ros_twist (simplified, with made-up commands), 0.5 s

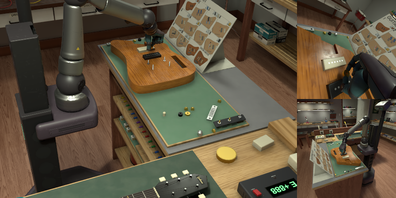R 502 193 944, 0 1 -100, 71 71 1, 7, tips 18 31 106, 18 62 108, 6 44 66, -10 42 59, -22 40 53. Base. Camera -184 -1321 1831, 33 74 -58, 92 -39 2

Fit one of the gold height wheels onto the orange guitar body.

twist: {linear: {x: -0.069, y: -0.117, z: -0.016}, angular: {x: 0.00, y: 0.00, z: 0.00}}
gripper: {position: 0.003}
thumb: {thumb_x: 0.000, thumb_y: 0.000, thumb_z: 0.000}
index: {index_x: 0.000, index_y: 0.000, index_z: 0.000}
middle: {middle_x: 0.000, middle_y: 0.000, middle_z: 0.000}
ring: {ring_x: 0.000, ring_y: 0.000, ring_z: 0.000}
little: {little_x: 0.000, little_y: 0.000, little_z: 0.000}
cmd_vel: {linear: {x: 0.000, y: 0.000}, angular: {z: 0.000}}
